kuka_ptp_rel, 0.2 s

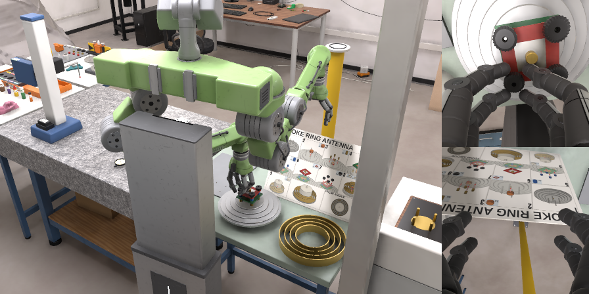R joints 2 25 87 2 117 151 26, 589 -214 345, 0 0 -100, 0 100 0, 100, tips 18 -58 146, 18 58 147, -18 58 147, -18 -58 147. L joints -47 -47 85 65 48 -131 166, 297 -34 125, 0 0 -100, -31 -95 0, 13, tips 18 15 147, 18 -14 147, -18 -13 146, -18 13 147. Torso joints 837. Base. Camera -971 -641 1139, 76 41 -50, 47 -88 -2

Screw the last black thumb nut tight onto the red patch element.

R: PTP_REL {A1 0.00, A2 0.23, A3 -0.36, A4 0.06, A5 0.08, A6 -0.09, A7 0.07}
R: GRIP(100.4)
L: PTP_REL {A1 -0.06, A2 0.13, A3 -0.01, A4 -0.24, A5 -0.35, A6 0.02, A7 0.42}
L: GRIP(10.7)
